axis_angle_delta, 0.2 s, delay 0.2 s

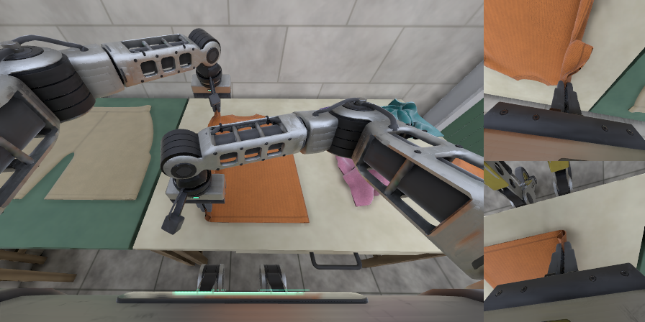R 277 91 842, 0 0 -100, 1 100 0, 3. L 616 90 905, 29 1 -96, 0 100 1, 3. Base. Head 0 52. Camera 115 0 1240, 62 0 -79, 0 -100 0

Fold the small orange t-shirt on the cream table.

right position: 0.0 -1.9 -0.9; rotation: -0.91 0.19 0.36 0.1; gripper: 0.4
left position: -0.1 -5.2 -2.6; rotation: -0.07 -1.00 -0.06 4.3; gripper: 0.0
